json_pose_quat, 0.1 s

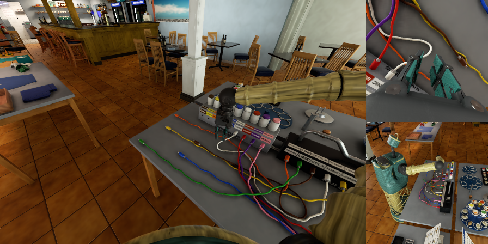R 606 -341 912, -1 -1 -100, 45 89 -1, 27. Base. Camera 134 -20 1425, 76 -17 -62, -22 -97 0
{"arm": {"position": [0.606, -0.341, 0.912], "rotation": [0.002, -0.232, -0.973, 0.007], "gripper": 0.027}, "base": [0.000, 0.000, 0.000]}

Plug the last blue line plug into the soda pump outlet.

{"arm": {"position": [0.602, -0.307, 0.910], "rotation": [0.001, -0.151, -0.989, 0.003]}}
